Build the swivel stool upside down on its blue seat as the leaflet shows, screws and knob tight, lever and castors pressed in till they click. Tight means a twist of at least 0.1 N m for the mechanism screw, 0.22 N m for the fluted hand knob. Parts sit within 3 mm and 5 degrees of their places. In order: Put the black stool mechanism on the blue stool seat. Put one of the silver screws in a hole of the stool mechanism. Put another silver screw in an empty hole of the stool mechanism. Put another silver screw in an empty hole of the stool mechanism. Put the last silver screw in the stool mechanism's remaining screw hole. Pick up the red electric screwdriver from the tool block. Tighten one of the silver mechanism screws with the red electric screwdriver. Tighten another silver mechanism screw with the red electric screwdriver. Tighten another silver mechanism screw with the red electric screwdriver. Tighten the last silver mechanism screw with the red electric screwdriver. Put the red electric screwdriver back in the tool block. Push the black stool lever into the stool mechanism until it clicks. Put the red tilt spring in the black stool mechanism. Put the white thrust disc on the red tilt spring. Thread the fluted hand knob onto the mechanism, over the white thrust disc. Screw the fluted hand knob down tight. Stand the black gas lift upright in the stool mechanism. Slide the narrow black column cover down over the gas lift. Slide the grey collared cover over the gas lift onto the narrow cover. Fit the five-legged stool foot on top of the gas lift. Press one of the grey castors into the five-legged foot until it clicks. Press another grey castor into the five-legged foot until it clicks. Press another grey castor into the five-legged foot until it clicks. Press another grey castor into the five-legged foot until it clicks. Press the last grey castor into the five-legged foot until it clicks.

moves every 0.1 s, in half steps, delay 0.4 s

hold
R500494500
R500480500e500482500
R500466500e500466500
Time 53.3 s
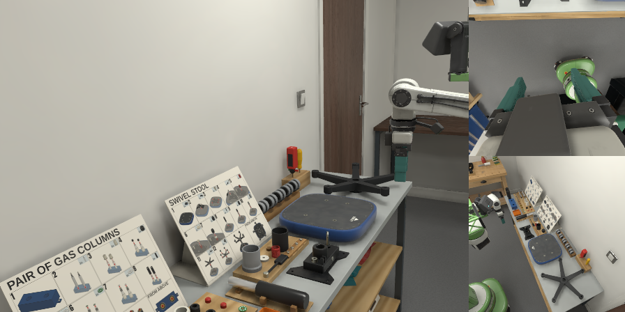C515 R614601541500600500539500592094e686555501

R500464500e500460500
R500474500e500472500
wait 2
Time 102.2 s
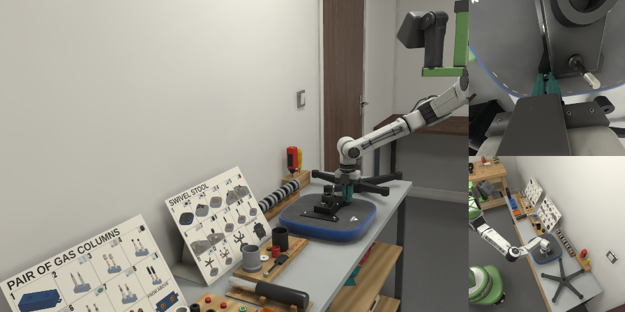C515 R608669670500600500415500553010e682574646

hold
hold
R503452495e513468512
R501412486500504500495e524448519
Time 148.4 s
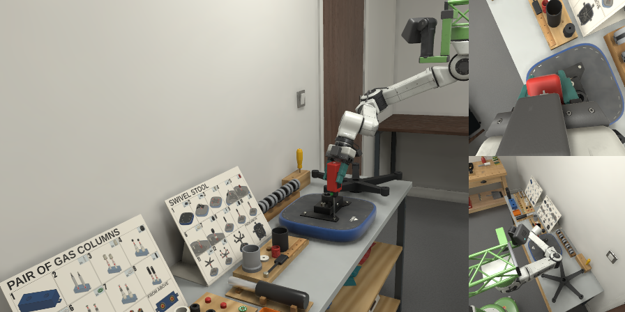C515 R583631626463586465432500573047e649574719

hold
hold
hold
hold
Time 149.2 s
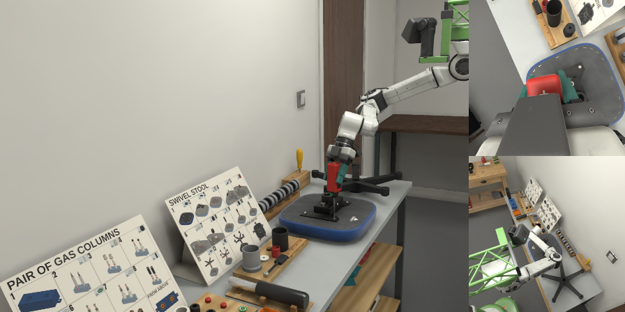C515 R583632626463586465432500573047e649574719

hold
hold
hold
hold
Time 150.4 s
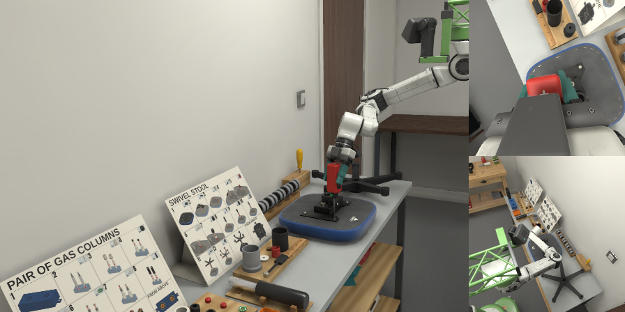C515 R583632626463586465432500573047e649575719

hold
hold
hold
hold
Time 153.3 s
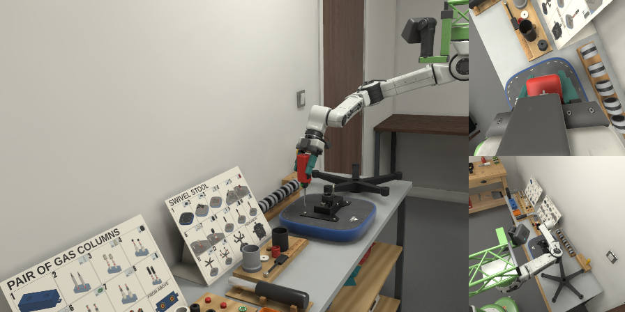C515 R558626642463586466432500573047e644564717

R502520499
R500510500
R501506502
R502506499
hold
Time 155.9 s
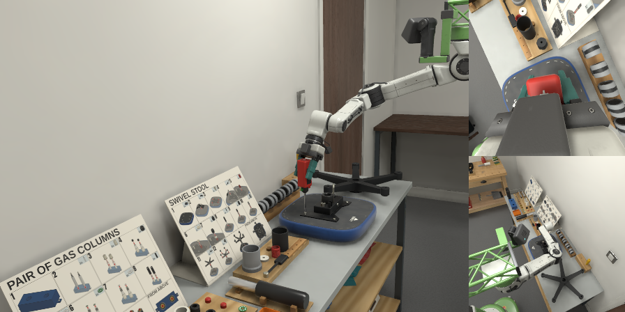C515 R558631642463586466432500573047e645567716

hold
hold
R502510499
hold
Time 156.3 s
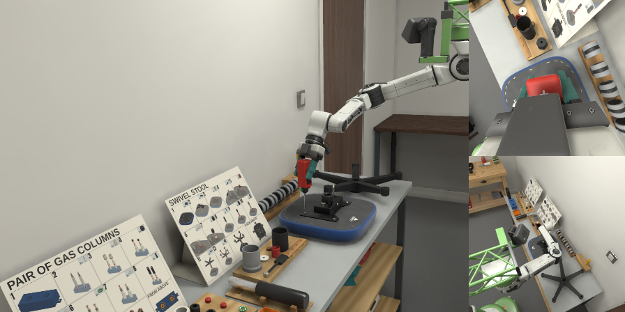C515 R558632642463586466432500573047e645567716

hold
R501510502
hold
hold
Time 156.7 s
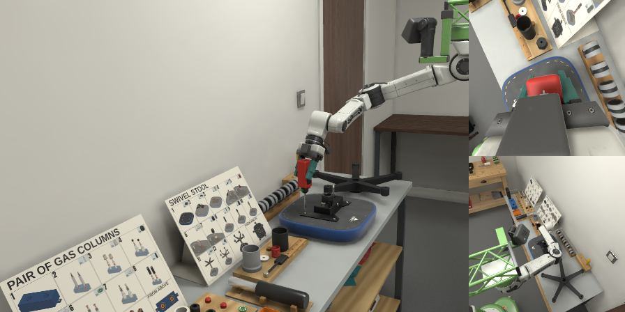C515 R558632642463586466432500573047e645567716

hold
R500510500
hold
hold
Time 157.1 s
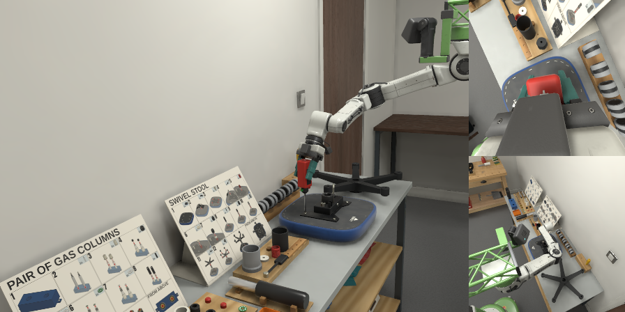C515 R558632642463586466432500573047e645568716

R503510500
hold
hold
R500510500
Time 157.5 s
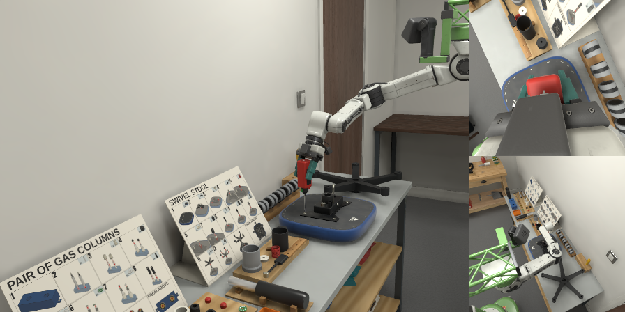C515 R557632642463586466432500573047e645567715

hold
hold
R501510502
hold
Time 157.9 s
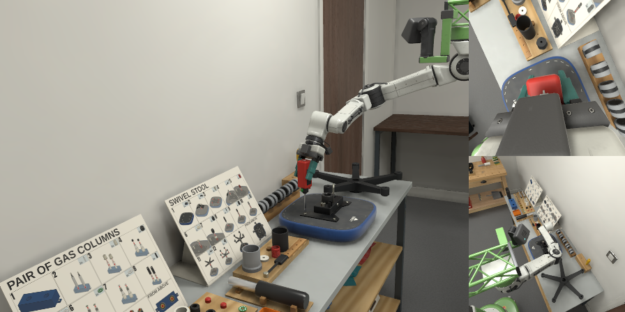C515 R558632642463586466432500573047e645568715

hold
hold
R500510500
hold
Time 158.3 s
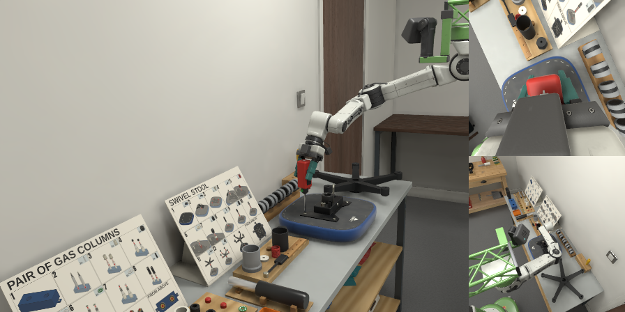C515 R558632642463586466432500573047e645568715

hold
hold
R501510502
hold
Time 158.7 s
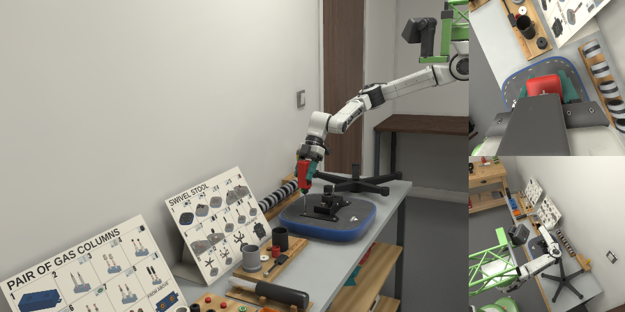C515 R558632642463586466432500573047e645568715

hold
hold
hold
R500506500
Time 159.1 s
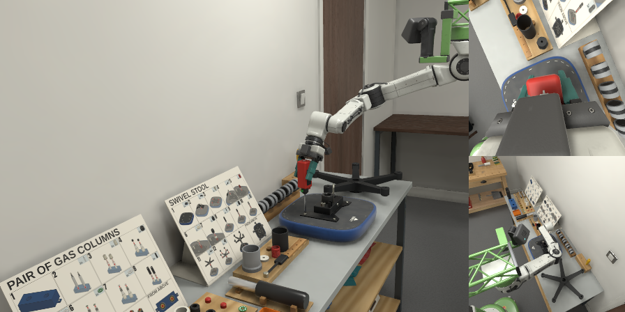C515 R558632642464586465431500572047e645568715

R500504500502502499500
R500500500
R500498500499500498500
R500496500
hold
R500490500500500500500
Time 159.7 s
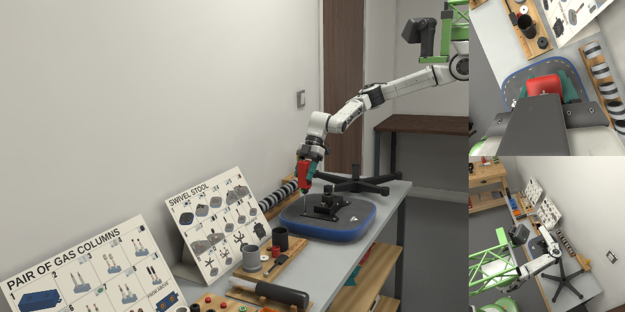C515 R558632642464586465430500572047e645568715

R500482500
R501466502
R501452507500502500500e493470514
R499450535500510500500e502470533
R496446569500518500500e512470553
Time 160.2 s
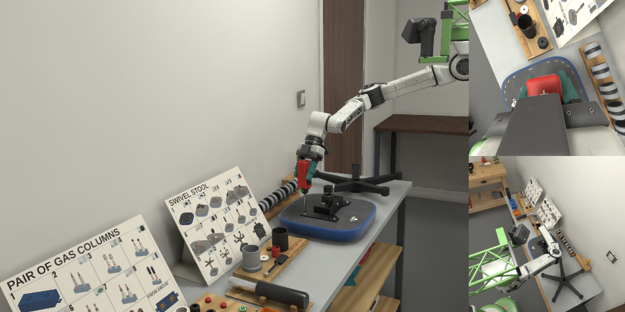C515 R558632642464586465430500571047e645567716

R497450595500524500500
R497456603500528500500
R496466609500534500500
R496476612500538500500e530494556
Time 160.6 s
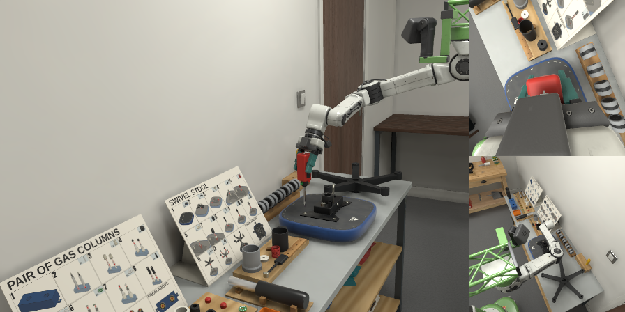C515 R557621649462586468435500576047e646561722

R498486608500538500500e529496549
R499492603500538500500e528502542
R500496601500540500500e529506536
R500498601500540500500e525506532
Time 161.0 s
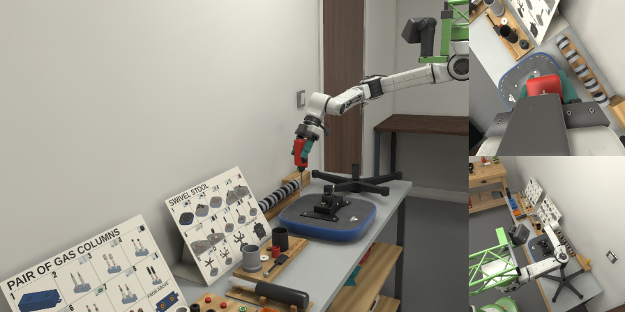C515 R557615668456586476452500588047e652560736

R501496602500538500500e523502530
R501496602500538500500e524502527
R501496602500540500500e524504524
R502498601500540500500e517502520
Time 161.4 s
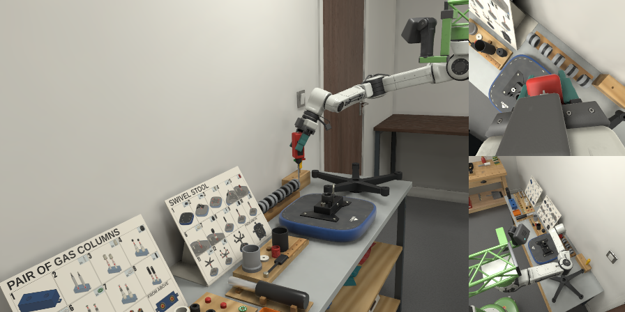C515 R556613690451586489479500598047e658560744

R501496602502538499500e517502517
R501496602500538500500e512500514
R502498601500540500500e510498512
R504498600500538500500e509498511
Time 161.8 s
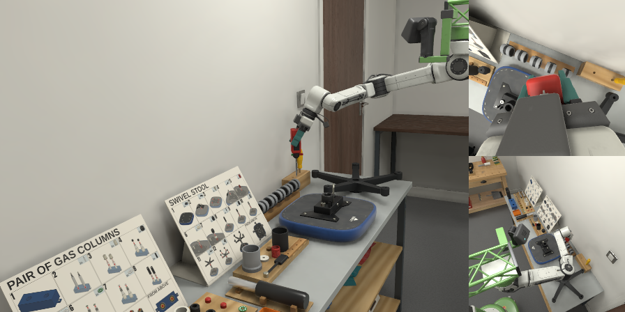C515 R557613712450586503508500600047e663561749

R504504600500536500500e505502506
R504514594500532500500e505506503
R504530575501522502500e503514500
R504542557501514502500e504518499
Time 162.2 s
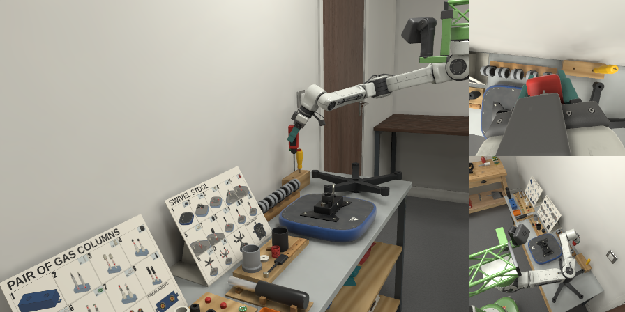C515 R557613734453587517535500594047e666561752

R505552543
R505552533
R503546521
R502532511
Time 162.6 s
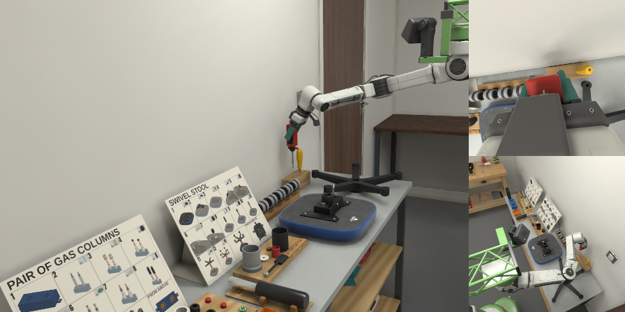C515 R558618752458587526553500585047e667564752

R501524502
R500516500
R502510499
R502502499
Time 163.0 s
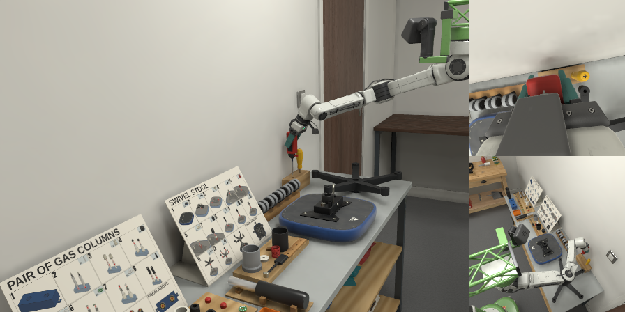C515 R558629758458587527555500584047e668569751

hold
hold
hold
hold
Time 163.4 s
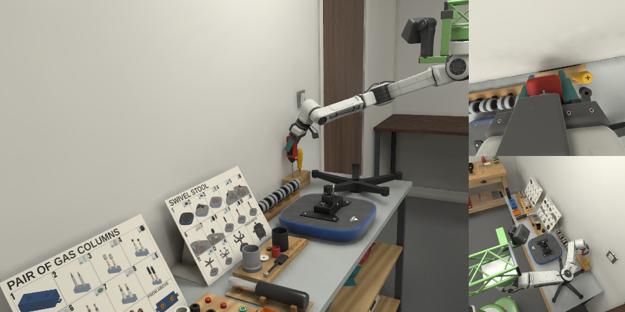C515 R558632758458587527555500584047e668570750

R499496498
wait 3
R503516500
R502536499e494514490
R502548499e495520485
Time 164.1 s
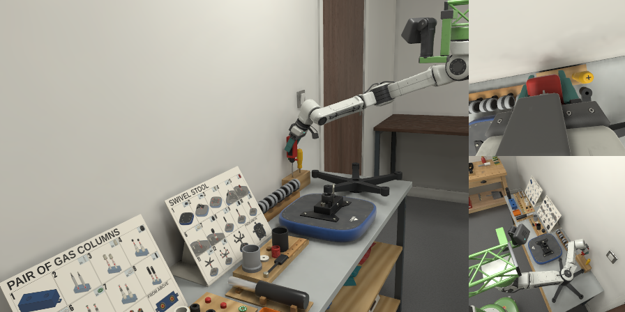C515 R558632758458587527555500584047e668570750

R500544500e494518484
R503536500e495516488
R502522499
R502514499
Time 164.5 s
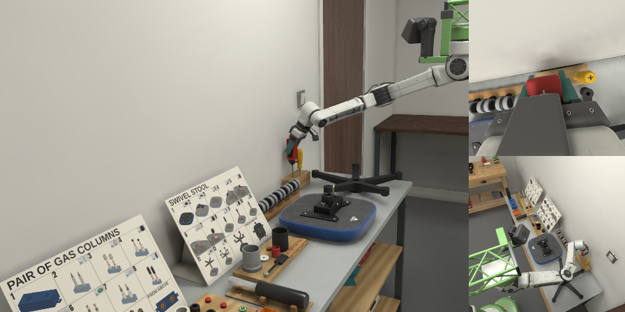C515 R558637758458586527555500584047e667573748

R500512500
hold
hold
R503498500
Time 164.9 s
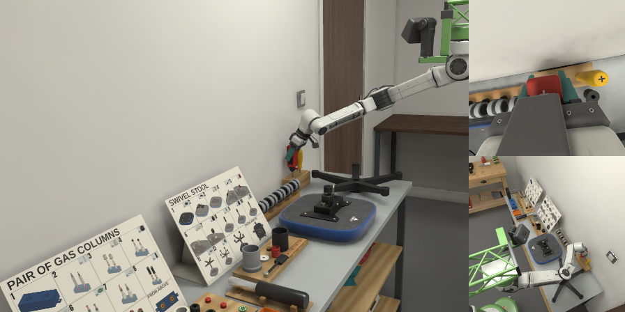C515 R558644758458587527555500584047e667576745

hold
hold
R500500500502500499524
hold
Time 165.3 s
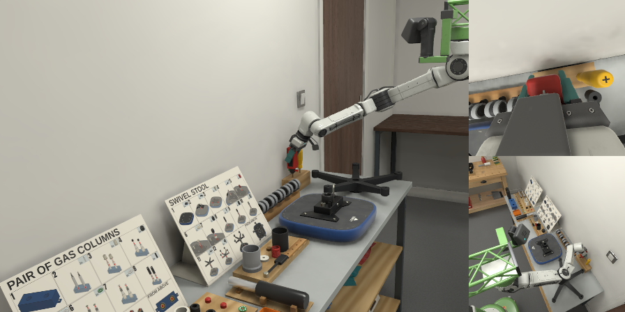C515 R558646758458587527555500584047e667576745

hold
hold
hold
R500500500500500500500
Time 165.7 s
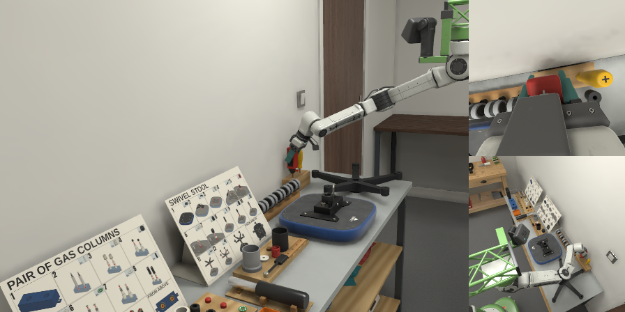C515 R558646758458587527554500584047e666576745

hold
hold
hold
hold
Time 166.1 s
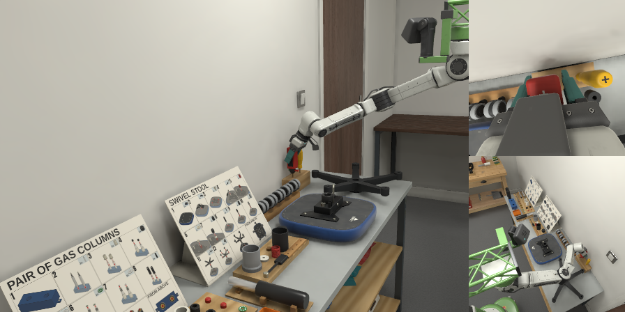C515 R558646758458587528555500584067e666576745

R513472491
R527446482
R533432480e534478545
R536438477500500500464e530478540
R548444469e537484540
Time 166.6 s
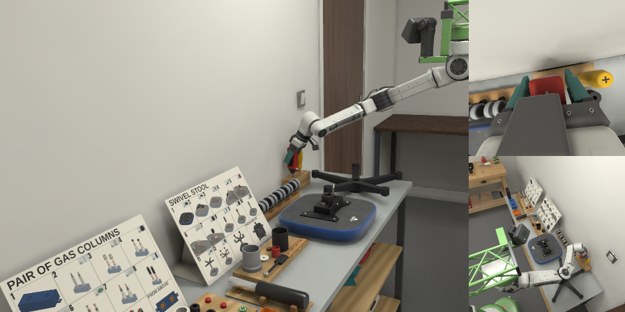C515 R559645758458587527554500584071e667576746

R562452462e547494539
R574460454e548502535
R574470454e546506529
R549482468
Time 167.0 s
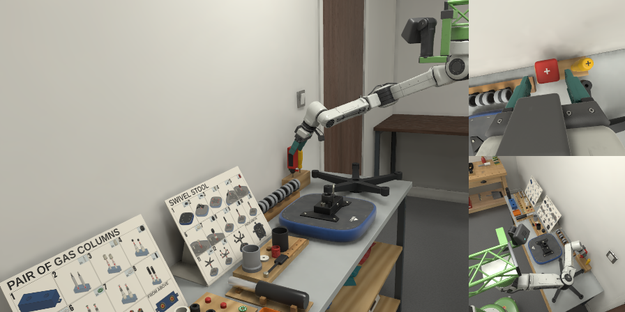C515 R569630751458586528554500584070e675572755

R519494489
R503500497
hold
hold
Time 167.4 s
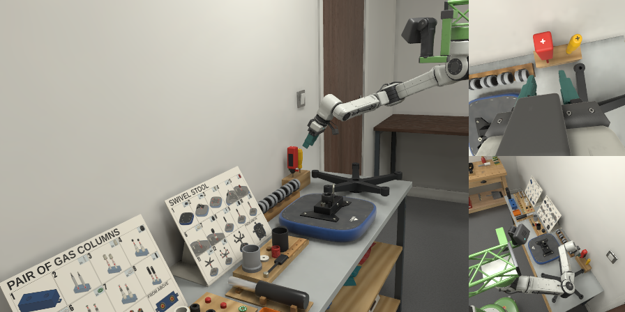C515 R581625744457586528554500584039e684573761

hold
B499504500
B499509500
B498513500
B497517500
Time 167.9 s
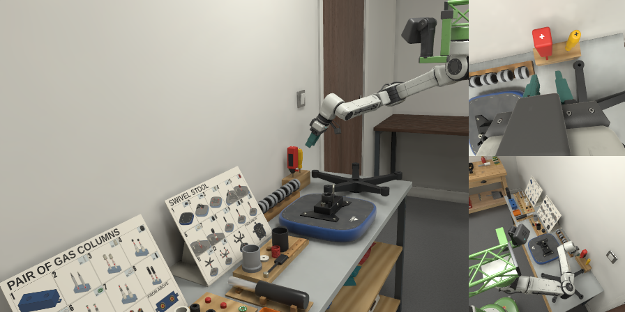C515 R581625744458586527555500584035e684573761

B497522500
B496527501
B495531501
B494534500
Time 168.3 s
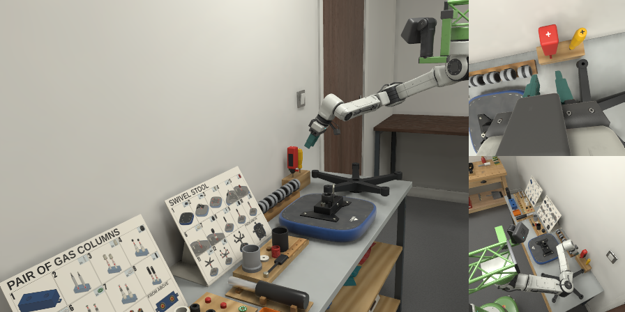C515 R579625739458586527555500584035e682573756

B494538500
B494542501
B493545501
B492548501
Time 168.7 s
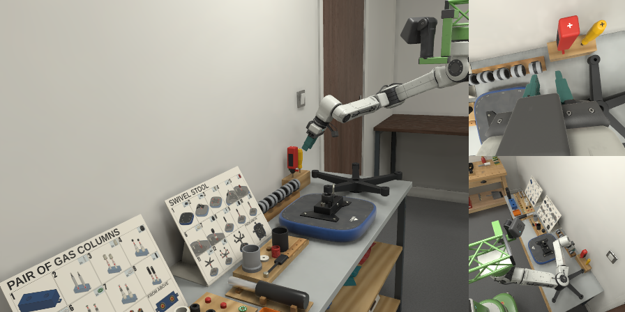C515 R573625726458586527554500584035e677573743

B492550501
B491552501
B491555501
B491556501
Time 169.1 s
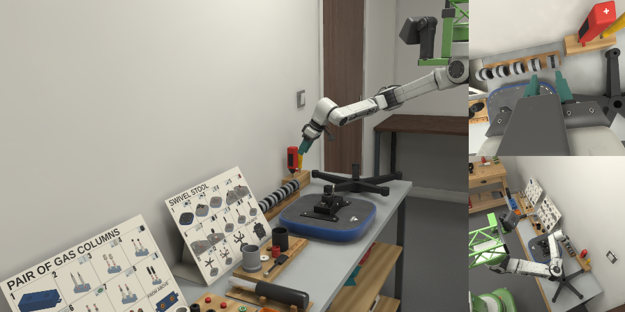C515 R565625707458586527554500584035e669573725

B491557501
B491558501
B491559501
B491559501
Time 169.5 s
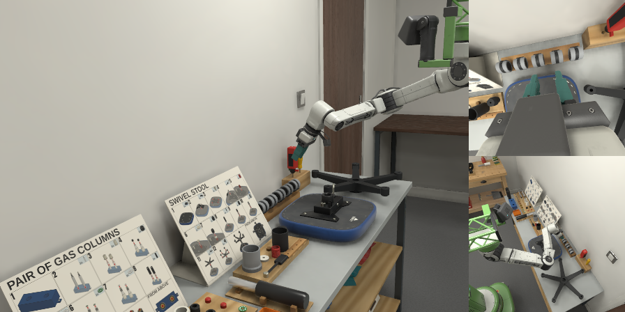C515 R555625684458586527554500584035e659573702

B490559501
B490558501
B491557501
B491556501
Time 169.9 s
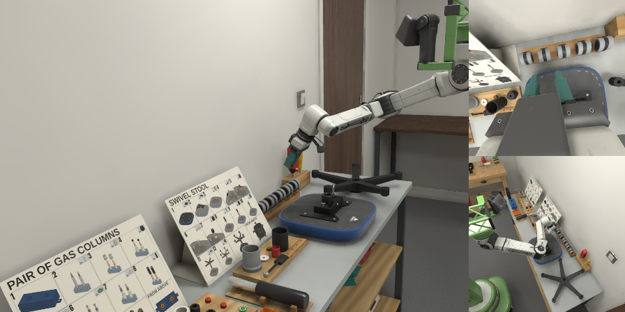C515 R545625660458586527554500584035e648573678

B491554501
B492551501
B493549501
B493547501
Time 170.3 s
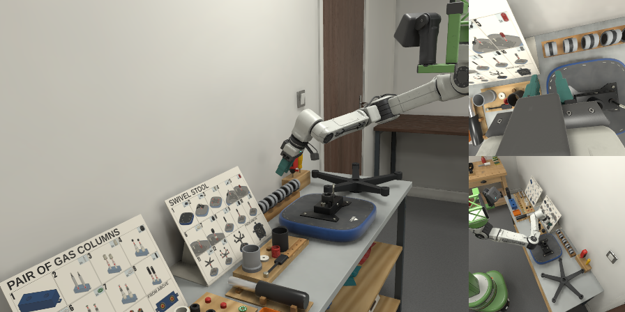C515 R535625635458586527553500585035e638573654

B493544500
B493540500
B494537501
B495534501
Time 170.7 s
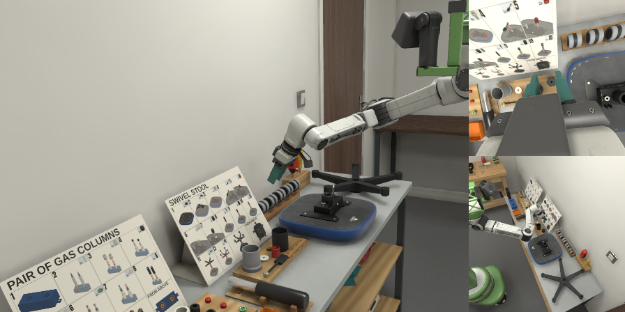C515 R526625614457586527553500585035e629573633

B495529500
B496525500
B497521501
B497516501
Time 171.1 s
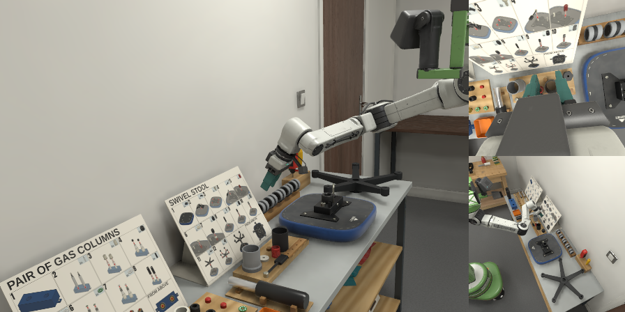C515 R520625598457586527553500585035e623573617

B498511500
B499507500
hold
hold
